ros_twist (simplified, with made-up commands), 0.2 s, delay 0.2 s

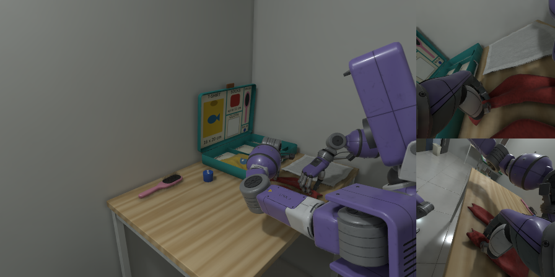R 502 -135 15, 0 3 -100, 8 100 3, 7, tips 16 40 121, 21 61 124, 4 64 124, -13 63 122. L 666 -82 15, 2 -3 -100, -69 72 -4, 5, tips 16 -41 121, 21 -59 124, 4 -63 124, -12 -61 122. Base. Camera -159 661 581, 85 -42 -33, -45 -89 -2

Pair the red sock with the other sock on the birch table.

right_twist: {linear: {x: 0.000, y: -0.003, z: 0.000}, angular: {x: 0.00, y: 0.00, z: 0.00}}
right_gripper: {position: 0.000}
right_thumb: {thumb_x: 0.000, thumb_y: 0.007, thumb_z: 0.000}
right_index: {index_x: 0.000, index_y: -0.005, index_z: 0.000}
right_middle: {middle_x: 0.000, middle_y: -0.011, middle_z: 0.000}
right_ring: {ring_x: 0.000, ring_y: -0.005, ring_z: 0.000}
left_twist: {linear: {x: -0.003, y: 0.003, z: 0.000}, angular: {x: 0.00, y: 0.00, z: 0.00}}
left_gripper: {position: 0.001}
left_thumb: {thumb_x: 0.000, thumb_y: -0.008, thumb_z: -0.003}
left_index: {index_x: -0.002, index_y: 0.007, index_z: -0.002}
left_middle: {middle_x: 0.000, middle_y: 0.015, middle_z: 0.000}
left_ring: {ring_x: 0.000, ring_y: 0.009, ring_z: 0.000}
cmd_vel: {linear: {x: 0.000, y: 0.000}, angular: {z: 0.00}}
